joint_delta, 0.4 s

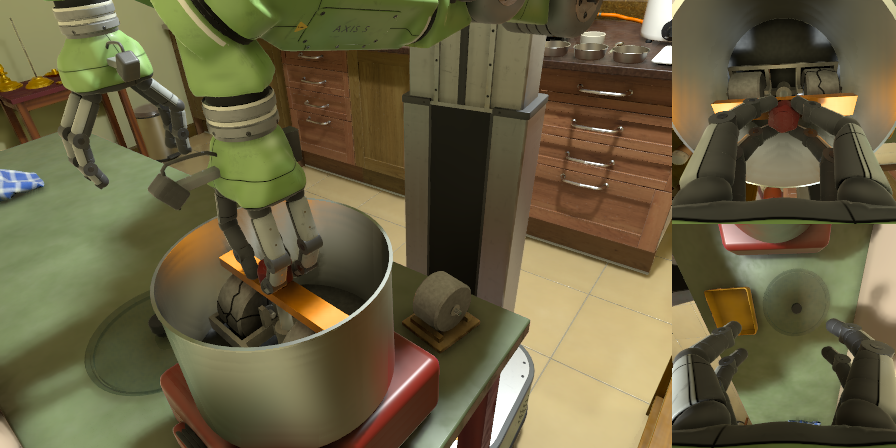R joints -5 3 82 34 105 165 118, 547 -156 312, 0 0 -100, 99 -13 0, 94, tips 18 -55 146, 18 55 147, -18 55 147, -18 -54 146. L joints -12 7 86 8 135 127 -135, 564 93 249, 0 0 -100, -21 -98 0, 14, tips 19 15 146, 18 -15 146, -18 -14 146, -18 13 146. Torso joints 812. Base. Camera 801 392 535, -63 -56 -54, -61 78 -10

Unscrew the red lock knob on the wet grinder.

R500499500500500500500501t500500500i500500500m500500500r500500500 L500494440604457565950487t500492496i500514494m500514494r500486494 B500500500
